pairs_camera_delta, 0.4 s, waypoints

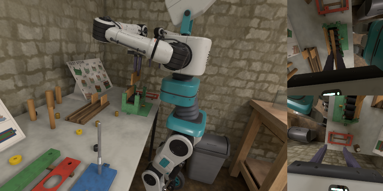R 90 -240 1143, -10 93 34, -97 -17 19, 68. L -45 -140 901, -11 94 33, 97 18 -19, 11. Base. Camera 430, 10 -93 -34

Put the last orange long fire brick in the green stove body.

R: position x=+0 y=+1 z=+0 rotation rx=-0.3 ry=+0.8 rz=+0.4 | L: position x=+42 y=+23 z=+30 rotation rx=+0.7 ry=+0.2 rz=-0.4 grip=-11 | base forward=+0 left=+0 turn_left=+0.0
